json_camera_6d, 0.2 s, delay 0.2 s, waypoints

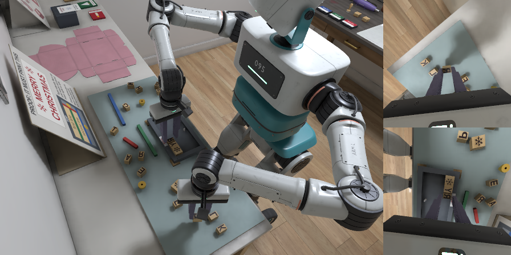R -79 31 984, -7 66 75, -86 34 -38, 34. L 18 256 798, -7 65 76, -100 -1 -9, 27. Base. Camera 1626, 7 -65 -75
{"right": {"position": [-0.079, 0.031, 0.984], "rotation": [0.508, 0.672, -0.539, -0.859, 0.344, -0.379], "gripper": 0.034}, "left": {"position": [0.018, 0.256, 0.798], "rotation": [0.050, 0.759, -0.649, -0.996, -0.008, -0.087], "gripper": 0.027}, "base": [0.000, 0.000, 0.000]}

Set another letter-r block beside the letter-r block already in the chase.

{"right": {"position": [-0.124, -0.031, 1.024], "rotation": [0.413, 0.707, -0.573, -0.908, 0.274, -0.316], "gripper": 0.040}, "left": {"position": [-0.002, 0.196, 0.822], "rotation": [0.142, 0.754, -0.641, -0.987, 0.063, -0.145], "gripper": 0.023}, "base": [0.000, 0.000, 0.000]}
